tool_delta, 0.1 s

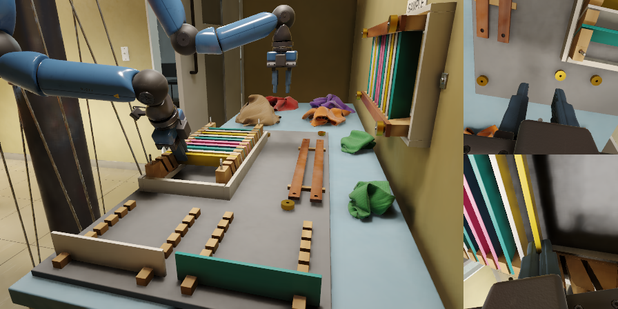R -140 260 771, 15 85 51, -24 53 -82, 5. L 166 134 1063, 0 100 0, -96 0 28, 32. Base. Camera 328, -1 32 95, 100 3 0

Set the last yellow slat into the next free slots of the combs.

R500501501500500500513 L500500500 B500500500
